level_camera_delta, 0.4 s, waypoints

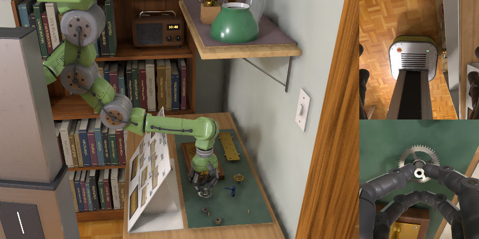R 88 925 1115, 0 100 0, -94 0 -34, 6, tips 19 -10 146, 18 11 146, -18 7 144, -18 -4 144. L -398 723 1520, 0 100 0, 99 0 -11, 126, tips 18 74 147, 18 -74 147, -18 -74 147, -18 74 147. Base. Camera 983, 0 50 87, 100 0 0

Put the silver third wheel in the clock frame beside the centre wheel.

R498429512500490500494t500512495i500483493m500490496r500510495 L499500500500500500500 B500500500
